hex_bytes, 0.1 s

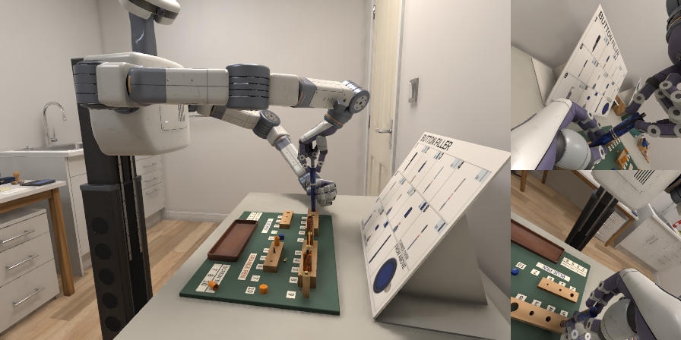R 163 156 841, 2 100 -1, -92 2 39, 11, tips 15 32 125, 24 59 126, 7 58 126, -10 41 65, -21 39 59. L 168 234 845, -59 0 -81, -81 0 59, 9, tips 15 -35 125, 23 -59 125, 7 -59 125, -10 -43 56, -22 -41 51. Base. Camera 1121, -1 18 98, 100 3 0

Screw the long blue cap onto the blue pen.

800800800800800800FFF8028327EE7FF7EF7F88017EE7FC8007FF7F37FF7FE7F0800800800800800800FFF800800800800800800800800800800800800800800800800800800
